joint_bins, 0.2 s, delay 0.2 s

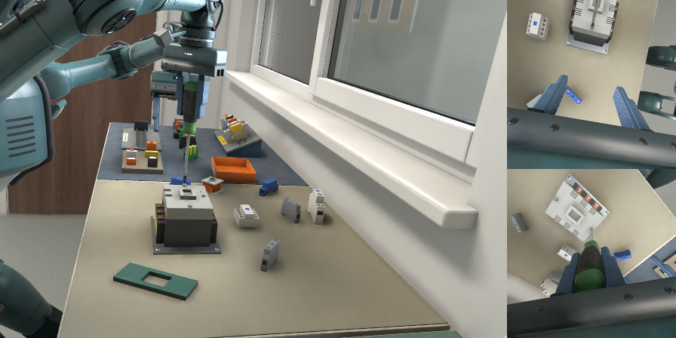R joints 133 8 -104 80 133 -92 8, 412 15 240, 0 0 -100, -85 52 0, 29. L joints 106 58 -81 116 119 -81 -23, 385 144 175, 3 -46 -89, -100 -8 1, 68. Torso joints 243. Base. Camera 377 -850 402, 19 94 -29, 98 -16 12

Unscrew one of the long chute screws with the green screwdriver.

139 124 112 128 143 136 208 0 128 128 128 128 128 128 128 158 128 128 128 128
